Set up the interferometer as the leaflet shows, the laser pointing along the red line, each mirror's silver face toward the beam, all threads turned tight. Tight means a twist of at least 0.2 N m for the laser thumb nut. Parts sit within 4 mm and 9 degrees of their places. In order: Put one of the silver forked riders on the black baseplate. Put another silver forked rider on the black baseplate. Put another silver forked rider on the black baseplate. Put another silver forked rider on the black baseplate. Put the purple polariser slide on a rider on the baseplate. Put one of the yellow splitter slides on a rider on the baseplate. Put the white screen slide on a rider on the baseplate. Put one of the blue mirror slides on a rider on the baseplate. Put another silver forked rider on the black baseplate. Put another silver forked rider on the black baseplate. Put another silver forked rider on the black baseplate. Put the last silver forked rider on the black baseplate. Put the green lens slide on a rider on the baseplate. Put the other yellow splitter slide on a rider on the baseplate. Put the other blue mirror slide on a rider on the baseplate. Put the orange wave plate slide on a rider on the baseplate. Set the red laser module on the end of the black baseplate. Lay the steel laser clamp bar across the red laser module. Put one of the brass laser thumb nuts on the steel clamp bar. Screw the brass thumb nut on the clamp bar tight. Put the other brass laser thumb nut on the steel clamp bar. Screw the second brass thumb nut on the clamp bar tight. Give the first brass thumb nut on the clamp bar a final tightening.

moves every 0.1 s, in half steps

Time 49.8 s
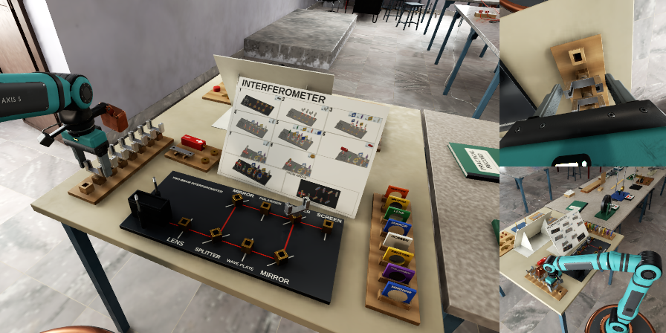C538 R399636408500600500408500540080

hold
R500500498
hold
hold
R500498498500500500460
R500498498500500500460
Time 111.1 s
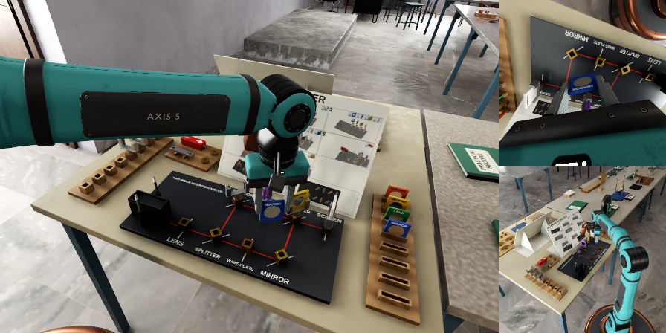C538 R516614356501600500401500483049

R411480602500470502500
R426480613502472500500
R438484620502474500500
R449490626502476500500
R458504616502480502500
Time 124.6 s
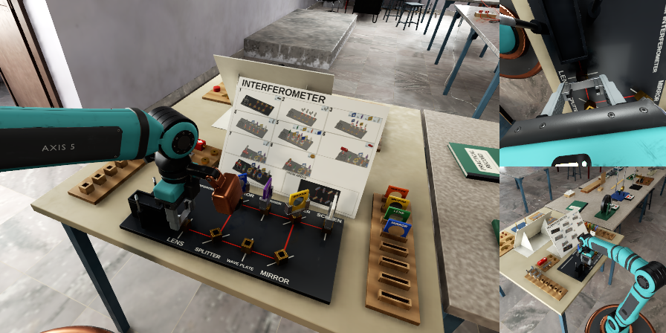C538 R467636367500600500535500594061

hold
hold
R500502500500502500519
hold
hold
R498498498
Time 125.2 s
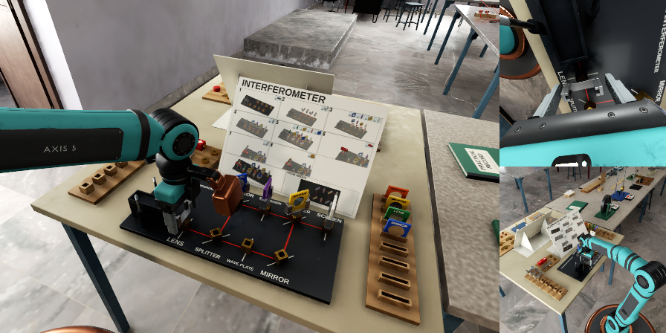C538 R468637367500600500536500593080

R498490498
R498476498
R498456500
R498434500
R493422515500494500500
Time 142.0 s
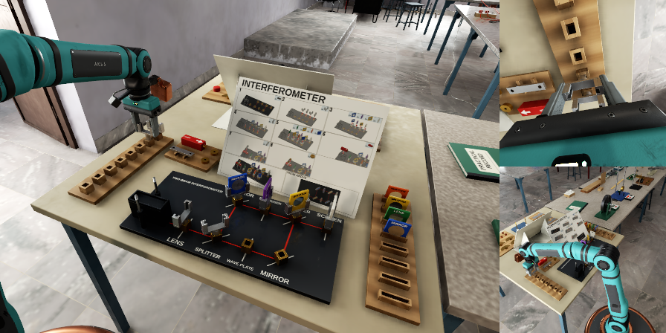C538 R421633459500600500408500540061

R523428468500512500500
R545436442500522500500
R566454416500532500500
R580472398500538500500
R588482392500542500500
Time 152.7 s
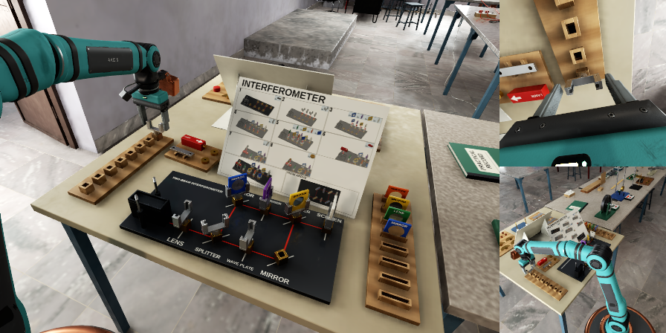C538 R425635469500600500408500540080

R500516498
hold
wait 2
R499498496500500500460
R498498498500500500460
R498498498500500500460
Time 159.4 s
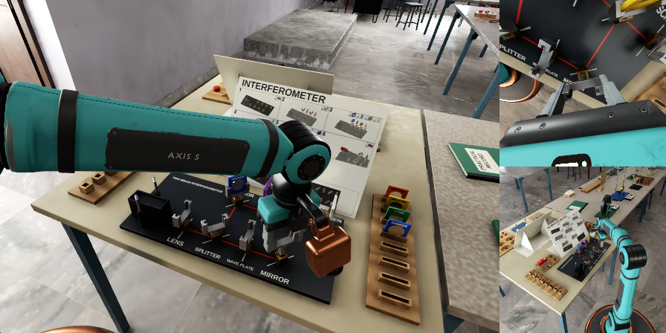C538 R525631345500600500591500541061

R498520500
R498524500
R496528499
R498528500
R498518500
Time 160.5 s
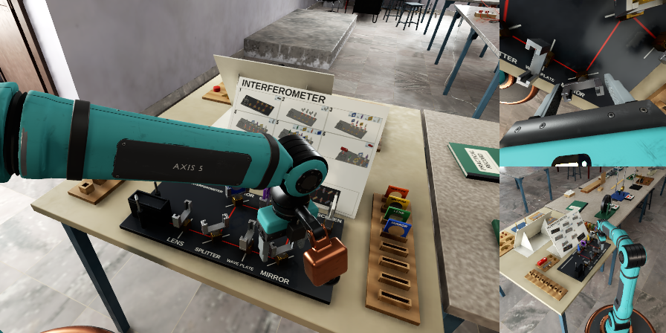C538 R525637345500600500591500541078

hold
R496488499
R496476499
R498454502
R498432502
R514420503500504500500
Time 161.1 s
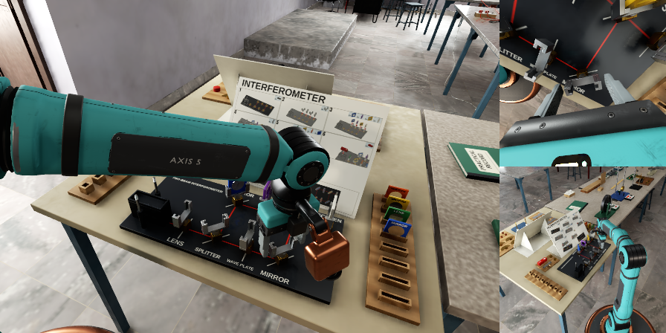C538 R525632345500600500591500541078

R538422504500510500500
R576438508500518500500
R608458512500524500500
R627478516500532500500
R637490518500538500500
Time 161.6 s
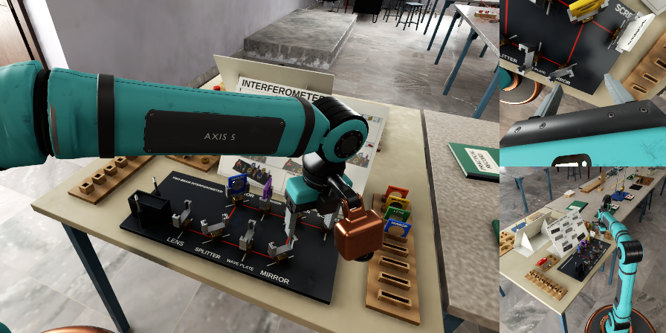C538 R540620347500600500596500529078

R638496524500542500500
R636498532500544500500
R634500542500544498500
R631500550500546498500
R627500559500544498500
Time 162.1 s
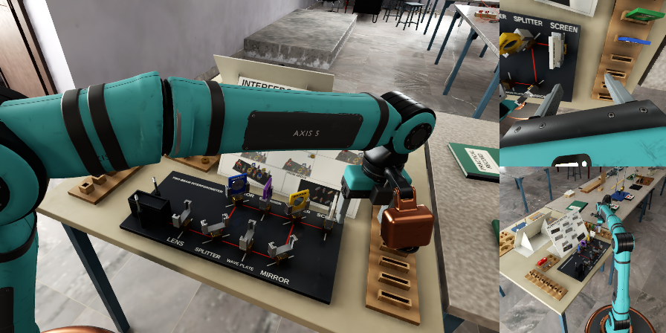C538 R568620354500600500600500499078

R623500568500544500500
R619502576500540500500
R617508577500538500500
R602520570500532498500
R582534558500524498500
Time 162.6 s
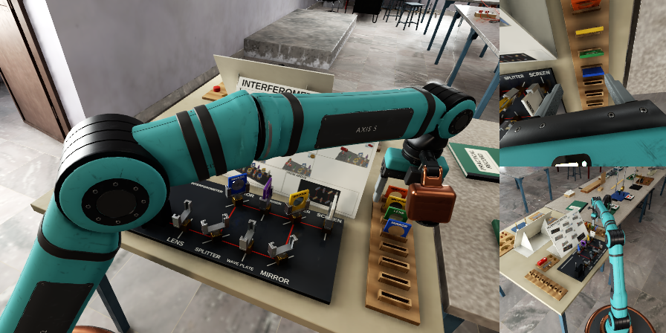C538 R593621369499600499596501470078

R553542540502516498500
R526538522
R509526508
hold
R498504500
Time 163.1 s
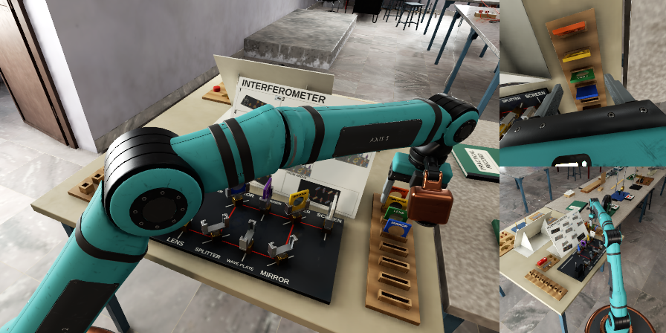C538 R600629374500600500593500464078

hold
hold
hold
R498510502498500500490
R498522502498498500500
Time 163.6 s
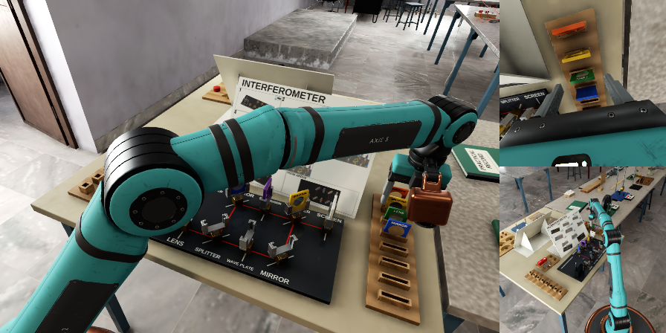C538 R600630374500600500593500464069

R498538502
R496542501
R496534499
R496524501
R498512500
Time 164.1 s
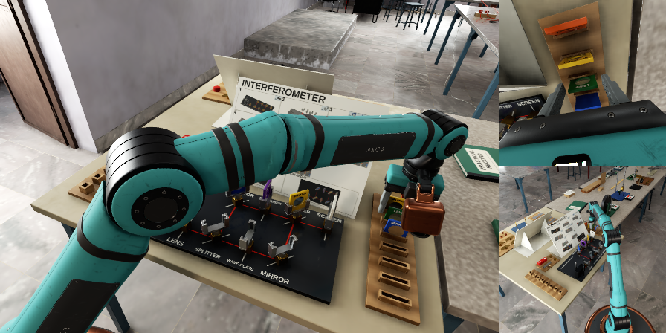C538 R600637374500600500594500465068

hold
R498498500
hold
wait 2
R498496500500500500460
R498496500500500500460
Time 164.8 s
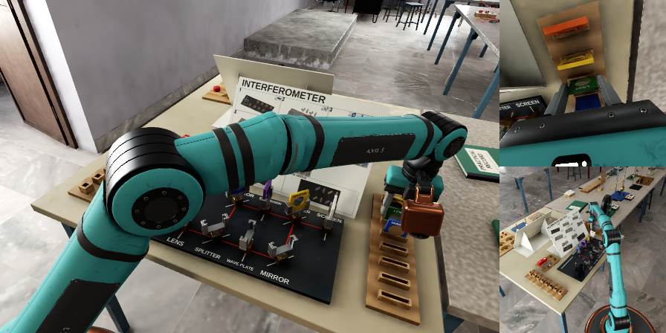C538 R600638374500600500594500465049

R498496500500500500460
R498496500500500500490
R498494500500500498490
R498488500500500498490
R496476499
R496460499
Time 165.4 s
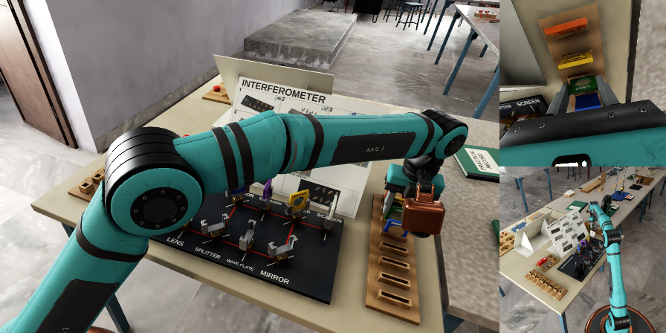C538 R600636374500600500594500465049

R494444499
R480426498500494500500
R460414496500486500500
R430408494500474500500
R404412490500464500500
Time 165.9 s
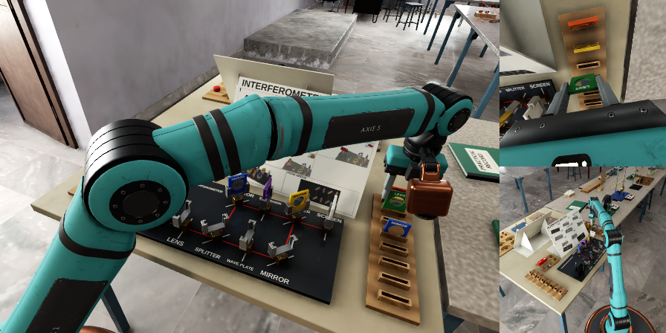C538 R593621373500600500596499473049

R384420488500458500500
R374428488500454502500
R367438489500452502500
R365448490500452502500
R363460490500452500500
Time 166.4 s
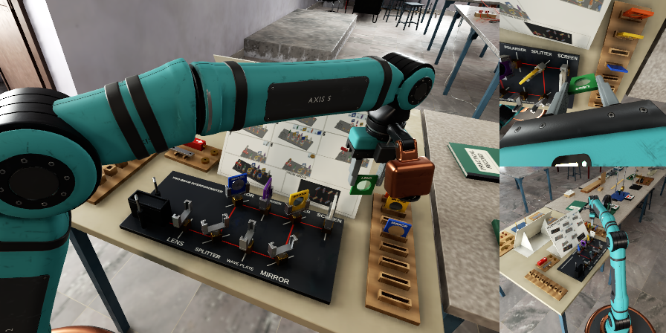C538 R568608371500600500600500506049

R361468490500452500500
R359478491500452500500
R356486495500450500500
R354494494500452500500
R354498494500452500500
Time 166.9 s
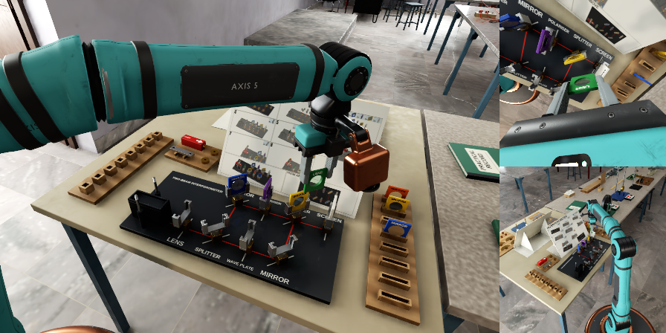C538 R539605369500600500592500539049

R354502494500452500500
R356504495500452500500
R354508494500454502500
R354508494500454502500
R354510494500454502500
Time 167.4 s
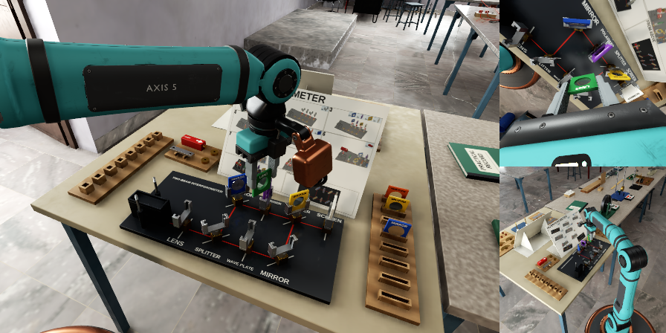C538 R510607368500600500574500567049

R356508497500454500500
R356508497500456500500
R356508497500456500500
R356510495502456500500
R362514496502458502500
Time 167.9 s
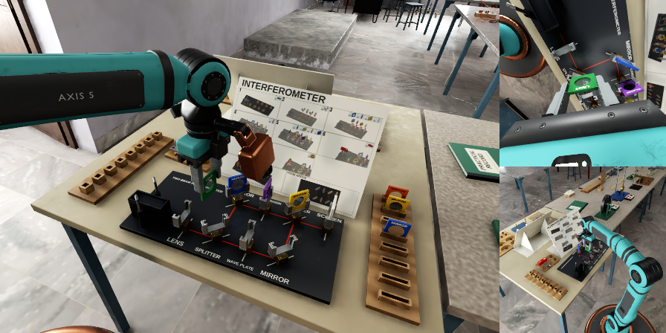C538 R481610367501600500549500587049

R387528495502466502500
R417540497500474502500
R453544499
R478538499
R494522499
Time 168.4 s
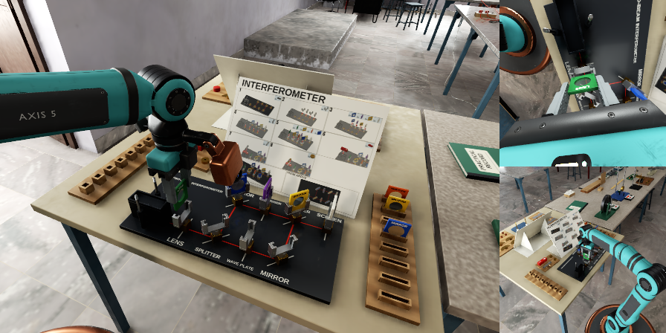C538 R467617367500600500536500593049

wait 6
R498498498
hold
hold
R500504498
R500510498
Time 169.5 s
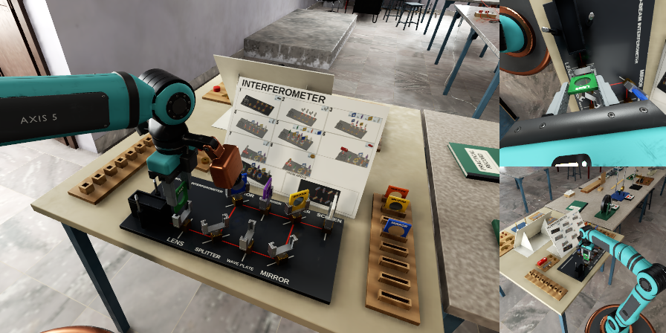C538 R467618367500600500536500593049

R500516498
R498518498
R498522498
R498528498
R498534498
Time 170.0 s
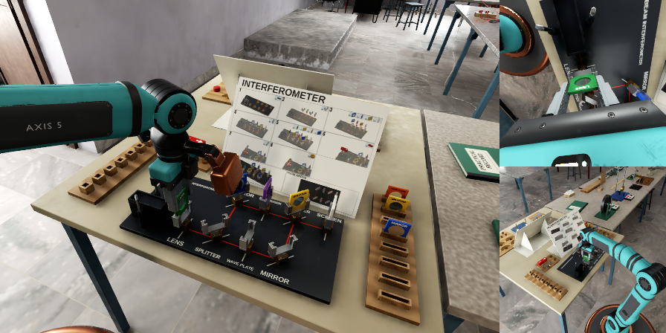C538 R467623366500600500536500593049

R498534498
R498524498
hold
hold
hold
R498502500500500500519
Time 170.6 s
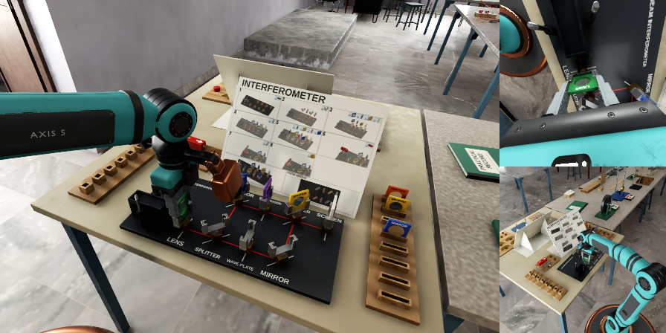C538 R467627366500600500536500593049

hold
hold
hold
R500490498
R500480498
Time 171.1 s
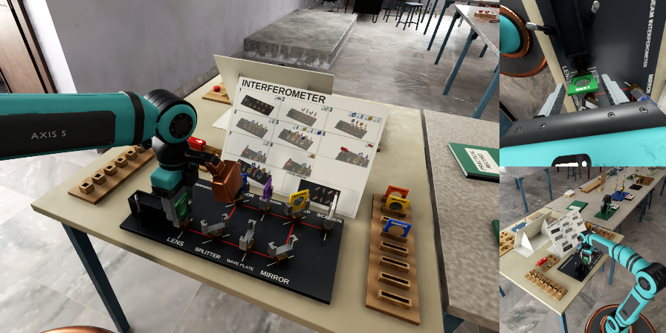C538 R467627366500600500536500593068

R500462498
R498446500
R514436501500506500500
R544438505500518500500
R580450508500536500500
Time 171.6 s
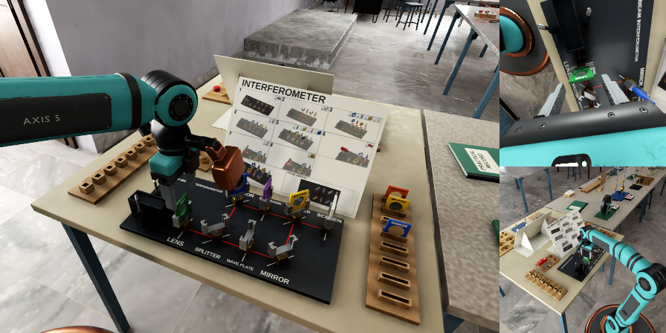C538 R470618367500600500538500592068

R610468512500552500500
R628482514500566500500
R636494516500574500500
R636500514500580500500
R632504513500584500500
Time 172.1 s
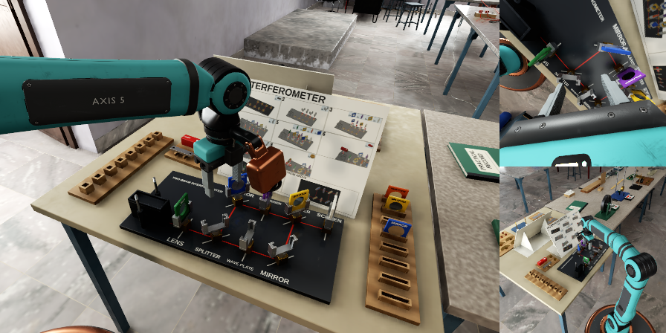C538 R494614370499600500575500566068

R630504515500586498500
R628504514498586498500
R630506515498586498500
R632506515500584500500
R636506516500580500500
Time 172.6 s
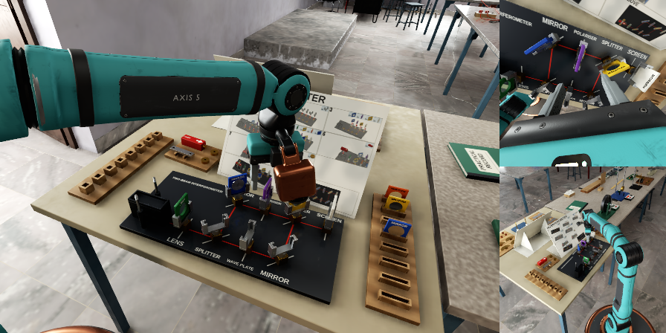C538 R521615373500600500599500511068

R638506516500576500500
R638506516500564500500
R638508516500552498500
R638506516500536498500
R638506516
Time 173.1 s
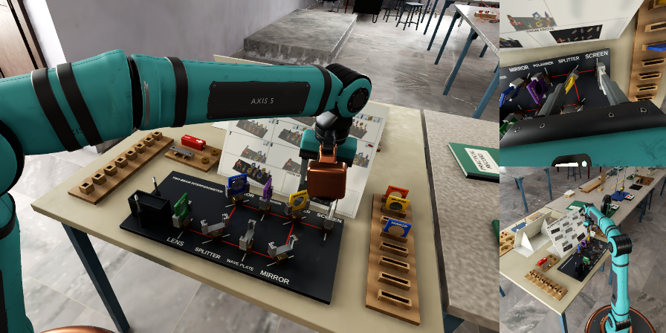C538 R550617377500600500595500467068

R637506518
R638506516
R638508516
R636510516
R636514516
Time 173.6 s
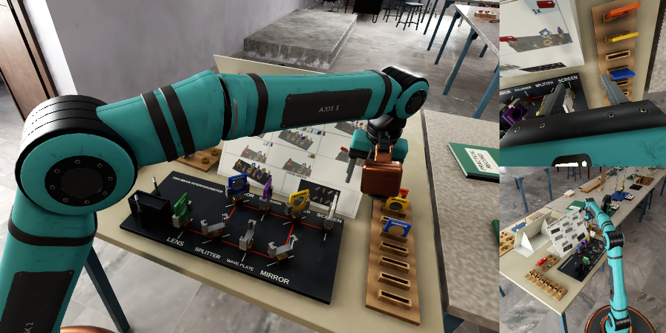C538 R578619381499600500593500464068

R633518517
R619526516
R598536512
R566540507
R534538503
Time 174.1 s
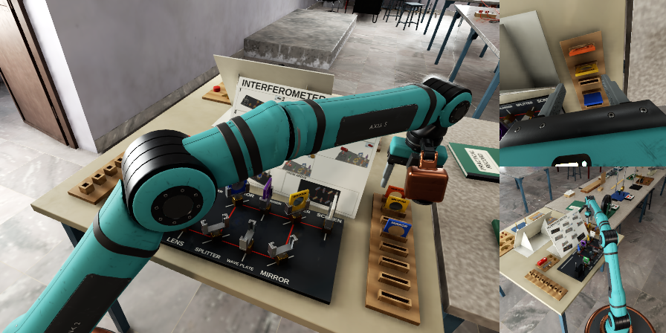C538 R602625384499600500593500464068

R512526502
R500514500
hold
hold
hold
hold
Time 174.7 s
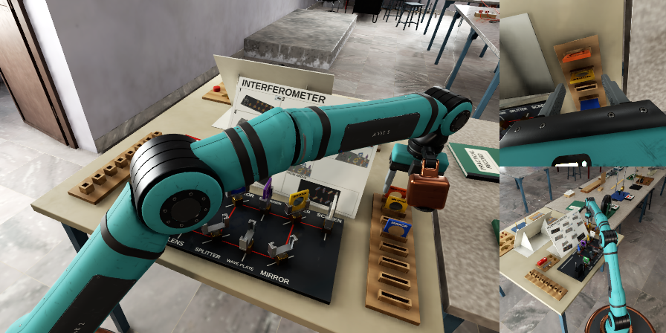C538 R604629384500600500593500464068

hold
R498496502
hold
R496496501
R496496501
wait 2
R498496500
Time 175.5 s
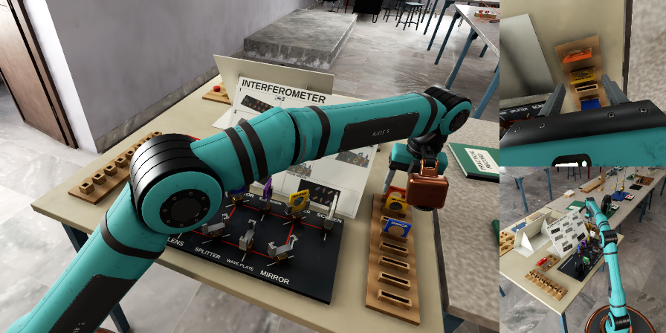C538 R604629385500600500593500464068

R498498500
R496510499
R496524499
R496536499
R498540500
R498534500
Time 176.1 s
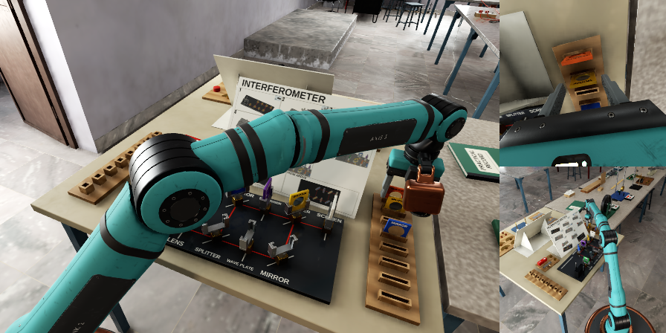C538 R603634385500600500593500464068

R498524500
R496512499
R496504499
hold
hold
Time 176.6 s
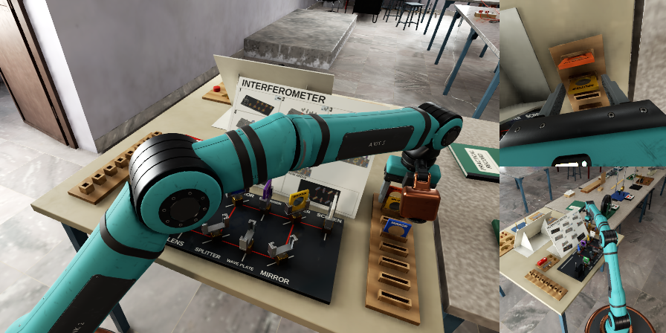C538 R603638384500600500593500464068

R498496500500500500460
R498496500500500500460
R498496500500500500460
R498496500500500500490
R498494500500500500490
R498486500500500500490
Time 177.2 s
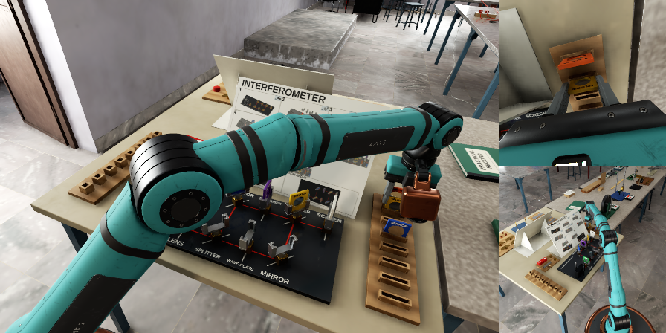C538 R603638384500600500593500464049

R496476499
R496460499
R494446499
R490422498500496500500
R478406496500492500500
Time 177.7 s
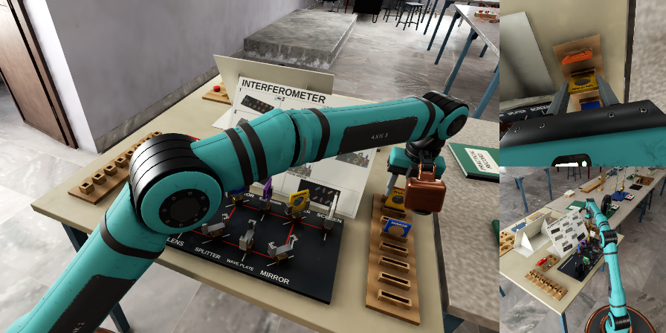C538 R603630384500600500594500465049

R453396490500486500500
R424400484500484500500
R396416479500480500500
R379436475500478498500
R369458473500476500500
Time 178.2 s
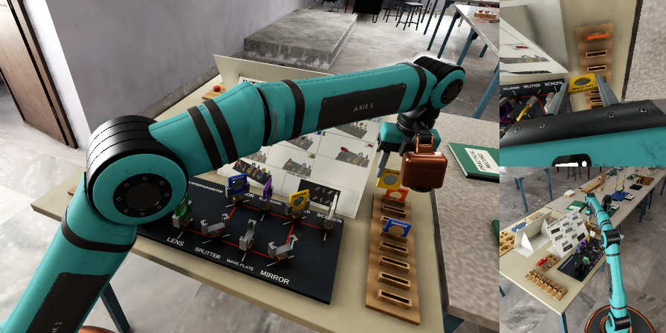C538 R588612381500600500597500476049

R363474472500474500500
R359486471500474500500
R359492471500472500500
R357496470500472500500
R359496471500470502500
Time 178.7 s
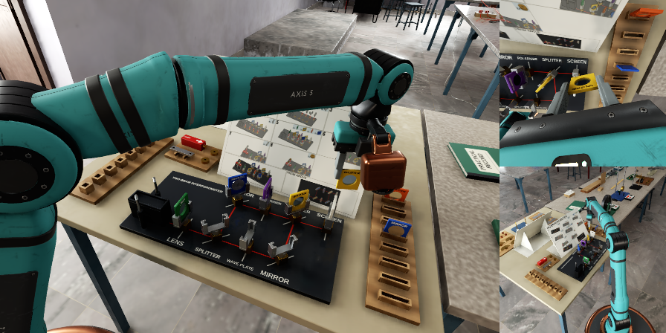C538 R561609375501600500600499495049

R359496471500470502500
R359496471500470500500
R359496471500470500500
R359496469500472500500
R359496469500472500500
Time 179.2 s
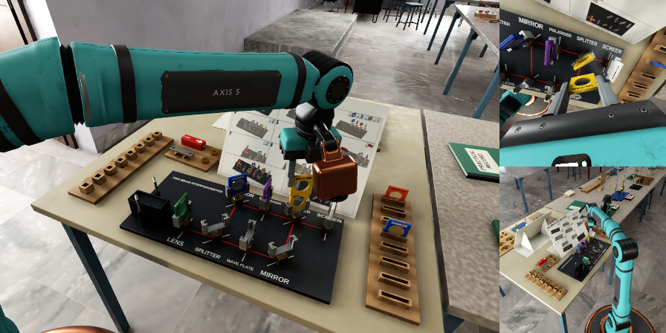C538 R532609369500600501599500516049

R359498471500474500500
R359500471498474500500
R359502471498476502500
R361508471500478502500
R365514472500480502500
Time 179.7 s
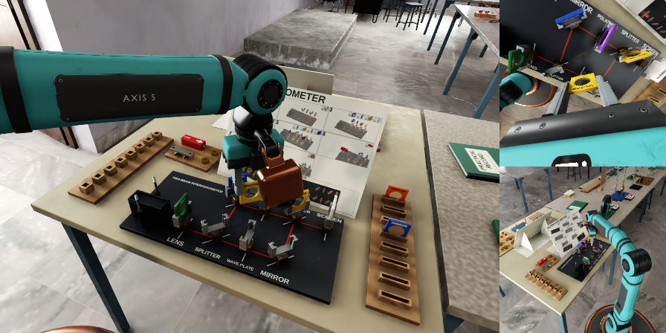C538 R504610363500600500594500533049

R384524476500484500500
R410534479500488500500
R448538487
R473534492
R490520498
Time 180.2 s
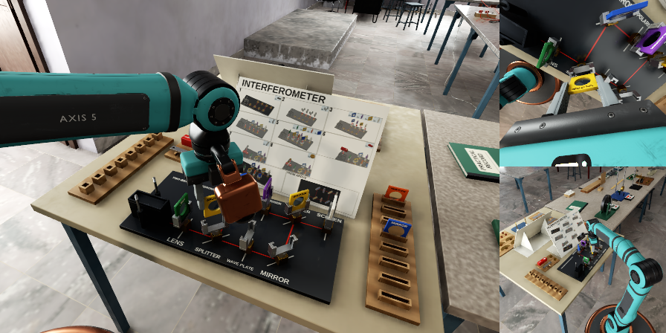C538 R487617359500600500591500541049

hold
R498500500
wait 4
R500498498
hold
hold
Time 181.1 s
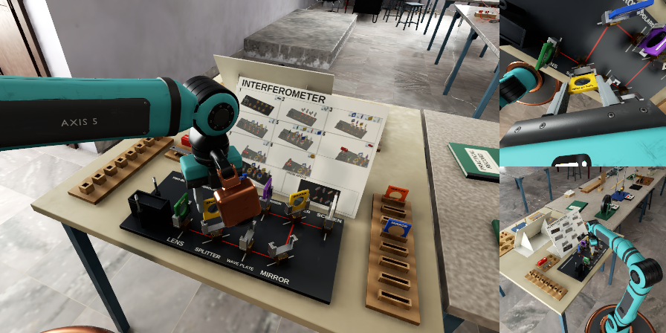C538 R487618359500600500591500541049

R498498498
R498498498
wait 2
R498504500
R498510500
R498514498
